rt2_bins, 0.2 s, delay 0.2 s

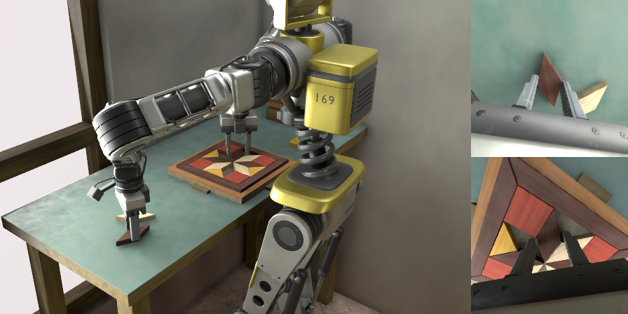R 303 -142 45, 0 0 -100, -77 -64 0, 46. L 300 339 23, 0 0 -100, 84 -54 0, 38. Base. Camera -510 1144 782, 48 -75 -45, -84 -54 1

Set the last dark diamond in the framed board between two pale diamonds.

0 125 120 135 128 128 128 147 127 113 146 128 128 133 254 128 128 128
